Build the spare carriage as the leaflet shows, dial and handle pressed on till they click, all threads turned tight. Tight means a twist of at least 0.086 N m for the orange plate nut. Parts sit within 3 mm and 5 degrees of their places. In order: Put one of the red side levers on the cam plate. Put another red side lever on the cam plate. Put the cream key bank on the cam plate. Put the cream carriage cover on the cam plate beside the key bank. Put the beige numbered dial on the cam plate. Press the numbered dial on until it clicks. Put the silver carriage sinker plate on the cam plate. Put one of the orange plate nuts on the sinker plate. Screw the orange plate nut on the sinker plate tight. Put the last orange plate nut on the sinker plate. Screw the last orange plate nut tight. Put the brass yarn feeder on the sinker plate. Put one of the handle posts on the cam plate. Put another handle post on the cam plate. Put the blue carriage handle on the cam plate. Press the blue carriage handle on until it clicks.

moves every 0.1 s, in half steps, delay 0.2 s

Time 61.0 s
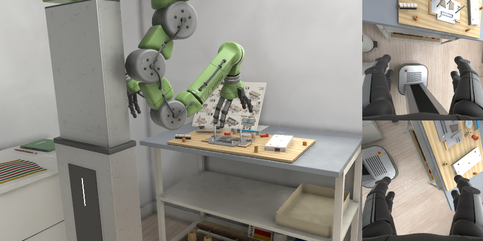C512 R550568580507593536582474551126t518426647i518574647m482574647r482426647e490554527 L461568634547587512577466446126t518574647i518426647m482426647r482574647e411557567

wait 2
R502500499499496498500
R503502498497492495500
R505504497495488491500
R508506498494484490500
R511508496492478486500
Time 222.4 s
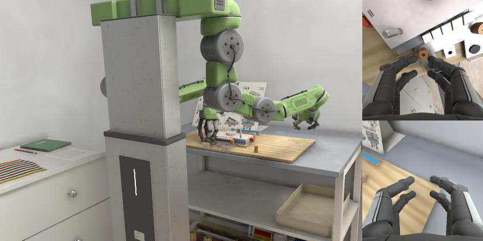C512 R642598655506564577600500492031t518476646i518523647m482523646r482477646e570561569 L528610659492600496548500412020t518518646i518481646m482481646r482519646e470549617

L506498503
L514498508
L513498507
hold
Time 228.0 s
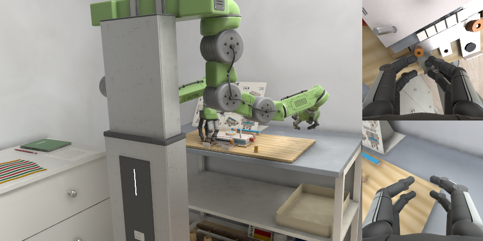C512 R641598655506564577600500492031t518476646i518523647m482523646r482477646e570561569 L529610656492600496548500412023t518518646i518479647m482481646r482519646e470550616

L533498514t500501500i500505499
L509498529i500509499
L480498546i500509498
L468498525i500503499
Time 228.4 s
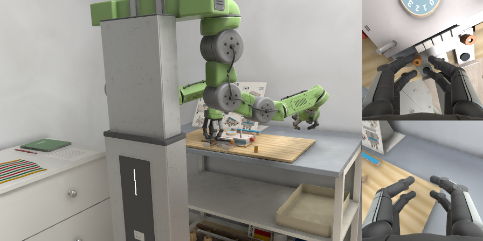C512 R642598655506564577600500492031t518476646i518523647m482523646r482477646e571561569 L534610661492600496548500412023t518519647i518479647m482481646r482519646e475549620

L468498492i500499500
L463500484
L463502486
L482500485t499494498
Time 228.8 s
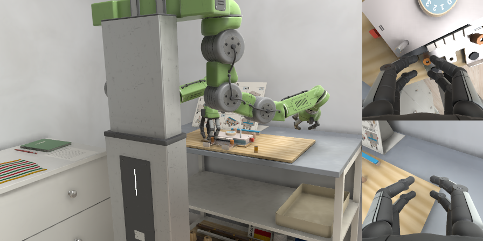C512 R642598655506564577600500492031t518476646i518523647m482523646r482477646e570561569 L529610662493600496547499412026t519524648i518482646m482481646r482519646e471549618

L507500480t500494498
L520500491t500498500
L522500502t500500501
L514498504t500501501
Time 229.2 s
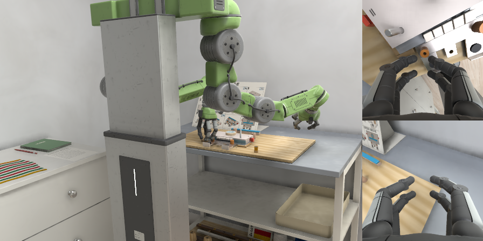C512 R642598655506564577600500492031t518476646i518523647m482523646r482477646e570561569 L529610660492600496547500412020t518518646i518481646m482481646r482519646e470549617

L503498501
hold
hold
L496502500502500495500
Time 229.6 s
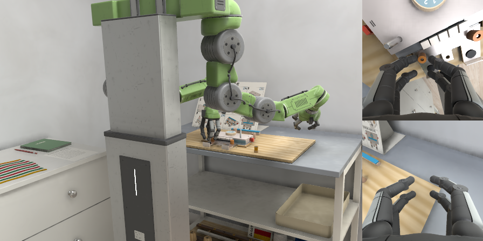C512 R642598655506564577600500492031t518476646i518523647m482523646r482477646e570561569 L530610660492600496547500412021t518518647i518481646m482481646r482519646e472549618

L496504500504500491500
L495504498506500490500
L496502497506500490500
hold
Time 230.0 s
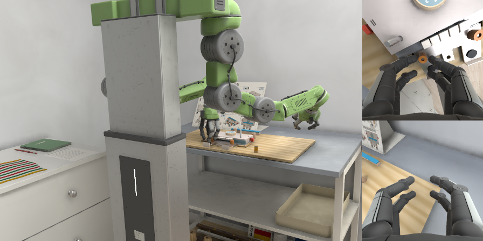C512 R642598655506564577600500492031t518476646i518523647m482523646r482477646e571561569 L530611660497600498547500412021t518519647i518481646m482481646r482519646e469551616

Le498518497
Le500518500
Lt500495500i500505500m500505500r500495500
L497498499
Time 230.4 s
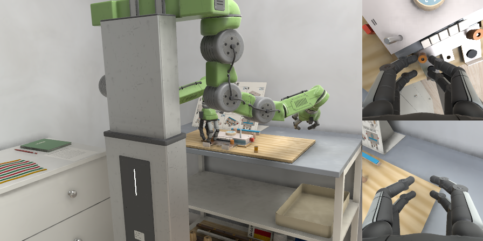C512 R642598655506564577600500492031t518476646i518523647m482523646r482477646e571561569 L530611660500600500548500412021t518518647i518481646m482481646r482519646e467553615

Lt500495500
Lt500499500i500501500m500505500r500495500
Lm500505500r500495500
Lt500500499m500505500r500495500
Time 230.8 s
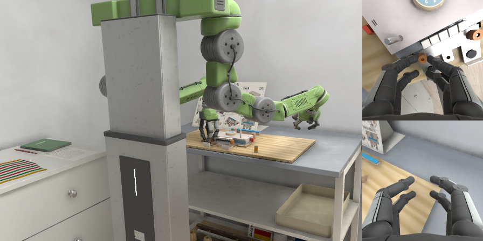C512 R642598655506564577600500492031t518476646i518523647m482523646r482477646e570561569 L530611660500600500548500412016t518515647i518483647m482487647r482513647e467553615

Li500500499m500505500r500495500
Lm500505500r500495500
Lm500505500r500495500
Lt500495498i500507498m500506497r500494497
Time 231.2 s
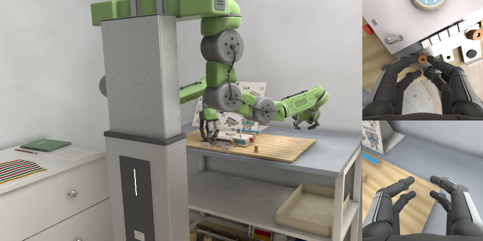C512 R642598655506564577600500492031t518476646i518523647m482523646r482477646e571561569 L530611660500600499548500412016t518516647i518483647m482492647r482508647e467553615

Lt500484493i500523490m500520488r500480488
Lt500475487i500535480m500532477r500468477
Lt500472485i500538476m500535474r500465474
hold
Lt500476487i500534481m500531479r500469479
Lt500477488i500532482m500530480r500470480
Lt500482491i500527486m500525485r500475485
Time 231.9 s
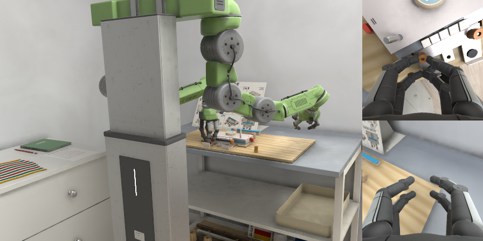C512 R642598655506564577600500492031t518476646i518523647m482523646r482477646e571561569 L530611660500600499548500412011t518513646i518486645m482495645r482505645e467553615

Lt500478488i500532482m500530480r500470480
Lt501475486i500536479m500533477r500467477
Lt501474485i500537477m500534475r500466475
hold
Lt500474485
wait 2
L499498503502514499500
L498498505502530499500
L498498505500536500500
L498498505500536500500
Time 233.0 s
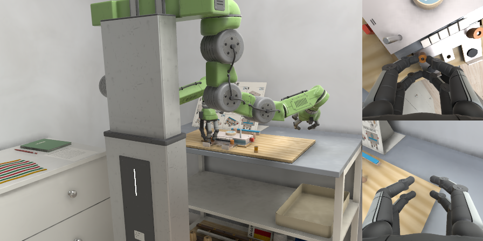C512 R642598655506564577600500492031t518476646i518523647m482523646r482477646e571561569 L530611661500600500538500408011t518513645i518486645m482495645r482505645e467553615

L496498505499536498500t500478489i500532482m500530481r500470481
L497498504501536497500t500476487i500534480m500531479r500469479
L498498505502536499500t499475486i500536478m500533477r500467477
L498498505500536500500t499474485i500537477m500534475r500466475
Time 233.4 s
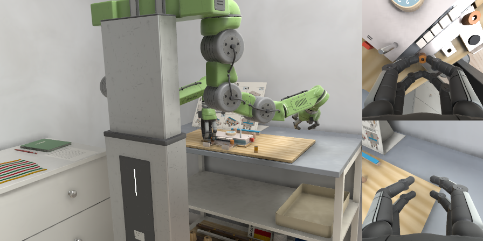C512 R642598655506564577600500492031t518476646i518523647m482523646r482477646e571561569 L529611662500600499516499401011t519513645i518486645m482495645r482505645e467554616

L498498505500534500500
L500498504500532500500
L499498503500520500500
Le502532503
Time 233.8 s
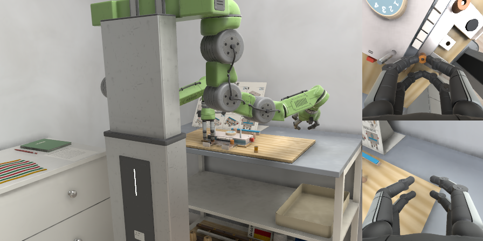C512 R642598655506564577600500492031t518476646i518523647m482523646r482477646e571561569 L529611663500600500490500401010t519513645i518486645m482495645r482505645e468555617

Le501530502
hold
L497498499500502500500
hold
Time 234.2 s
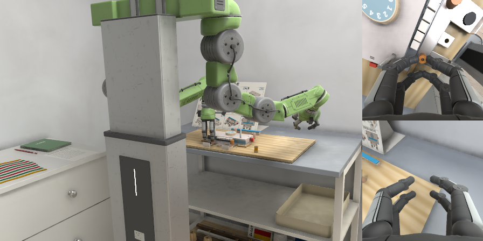C512 R642598655506564577600500492031t518476646i518523647m482523646r482477646e571561569 L529611663500600500484500401010t519513645i518486645m482495645r482505645e469558617

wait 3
L499496498
Le500506500
hold
hold
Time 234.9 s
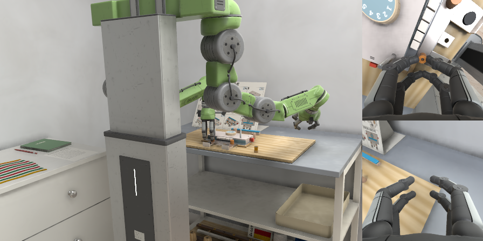C512 R642598655506564577600500492031t518476646i518523647m482523646r482477646e570561569 L529611663500600500484500401010t519513645i518486645m482495645r482505645e469558617

Lt499480490i501530484m500527483r500473483
Lt500493497i500511496m500510495r500490495
Lt500501500i500499500m500499500r500501500
Lt500501500m500499500r500501500
Lt500502500i500499500m500499500r500501500
L497498499t500502500i500499500m500499500r500501500
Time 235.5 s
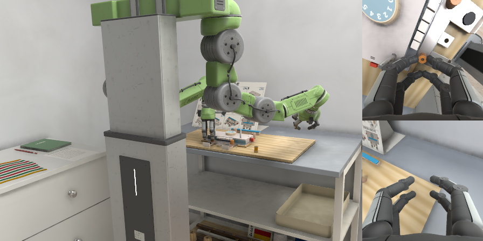C512 R642598655506564577600500492031t518476646i518523647m482523646r482477646e570561569 L530611663500600500483500401016t519515646i518483646m482493645r482507645e469559617

Lt500506500i500495500m500493500r500507500
Li500493500m500489501r500511501
Lt499503500i500495500m500489501r500511501
Lm500492501r500508501
Lt499500501
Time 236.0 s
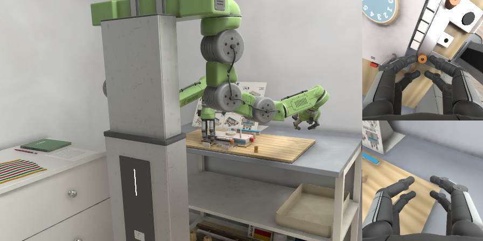C512 R642598655506564577600500492031t518476646i518523647m482523646r482477646e570561569 L529610663500600500483500401026t519520646i518479646m482484646r482516646e469558617

hold
Lm500499500r500501500
Li500498501
hold
L497500499500498500500t500498500i500501501m500501500r500499500
L499500498500490500500t500496499i500504499m500504499r500496499
L498500497500480500500t500491497i500513496m500512496r500488496
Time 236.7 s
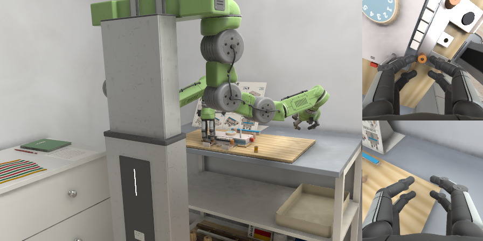C512 R642598655506564577600500492031t518476646i518523647m482523646r482477646e571561569 L529611663500600500484500401027t518520647i518477647m482480646r482520646e469559617

L500498496500474500500t501500500i500503500m500501500r500500501
L499498494500470500500t500503501m500497501r500503501
L499498494500468500500i500497501
L499500494500466500500
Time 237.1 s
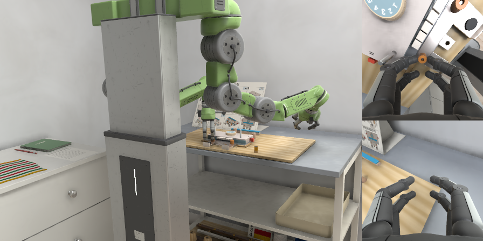C512 R642598655506564577600500492031t518476646i518523647m482523646r482477646e571561569 L530611662500600500498500400017t518516646i518483646m482486645r482514645e468557616

L499500494500466500500i500499500
L499500494499468498500
L500498496499468498500
L500500496500468500500
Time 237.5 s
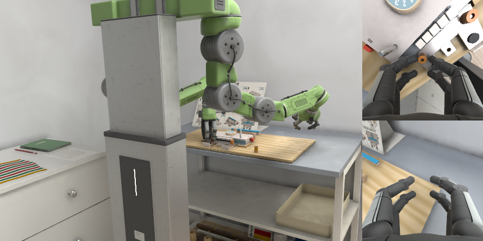C512 R642598655506564577600500492031t518476646i518523647m482523646r482477646e571561569 L530611661500600500526500404022t518519647i518481646m482481646r482519647e468556616

L499500494500472500500
L497500495500478500500
L498498497500486500500
Le501524502
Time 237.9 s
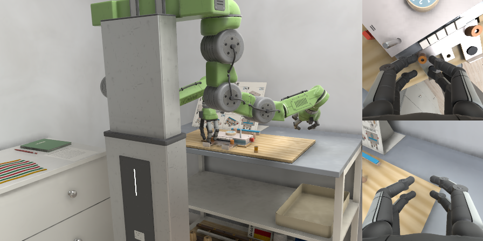C512 R642598655506564577600500492031t518476646i518523647m482523646r482477646e571561569 L530611660500600499546499411022t518519647i518481647m482481646r482519647e467555616

Le501526502
Lt500496500i500503500m500502500r500497500
Lt500494500i500505500m500504500r500495500
Lm500505500
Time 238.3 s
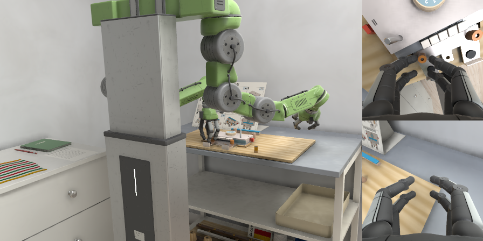C512 R642598655506564577600500492031t518476646i518523647m482523646r482477646e571561569 L530611660500600499548499412021t518519647i518481647m482481646r482519647e468557616

Lt500494500i500502500m500505500r500495500
L497500499t500499500i500500499m500505500r500495500
Lm500505500r500495500
Lt500500499m500505500r500495500
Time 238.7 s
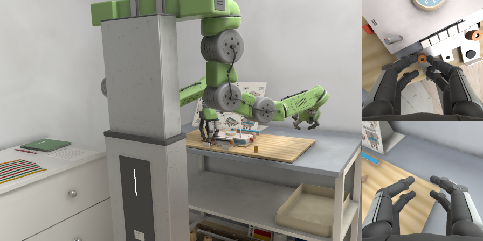C512 R642598655506564577600500492031t518476646i518523647m482523646r482477646e570561569 L530611660500600499548499412014t518514647i518483647m482486646r482514647e468557616

Lm500505500r500495500
Li500499500m500505500r500495500
Lm500505500r500495500
Lt500493498i500508498m500507497r500493497
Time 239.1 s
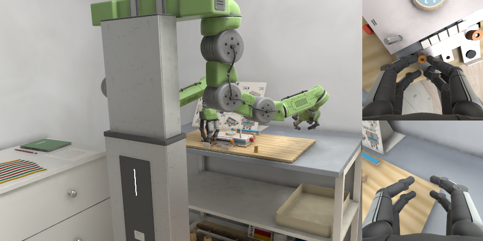C512 R642598655506564577600500492031t518476646i518523647m482523646r482477646e571561569 L530611660500600499548499412016t518515647i518483646m482492647r482508647e468557616

Lt500483492i500523490m500521487r500478487
Lt500473486i500536480m500533476r500466476
Lt500472484i500538477m500535474r500464473
Lm500535474
Lm500535475
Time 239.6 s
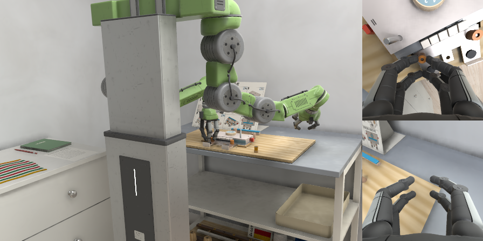C512 R642598655506564577600500492031t518476646i518523647m482523646r482477646e571561569 L530611660500600499548499412010t518512646i518485645m482495645r482504645e468557616

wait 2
L497498502502514499500
L496498505502528499500
L496498505500532500500
L496498505500532500500
L497498506500532500500
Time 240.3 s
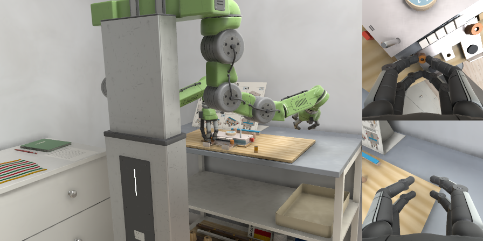C512 R642598655506564577600500492031t518476646i518523647m482523646r482477646e570561569 L530611661500600500530500405010t519512646i518485645m482495645r482504645e468558616

L497498506500532500500
L498498505502534499500
L497498504502532499500
L499498503500520500500
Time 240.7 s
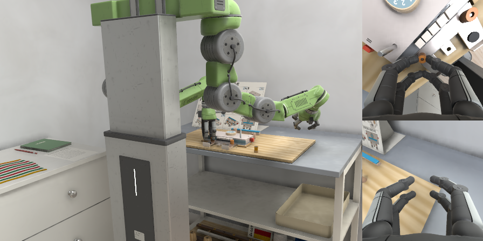C512 R642598655506564577600500492031t518476646i518523647m482523646r482477646e571561569 L530611662500600500509500400010t519512646i518485645m482495645r482504645e468559616

L498498501
hold
hold
Lt499479489i501529485m500528483r500472482
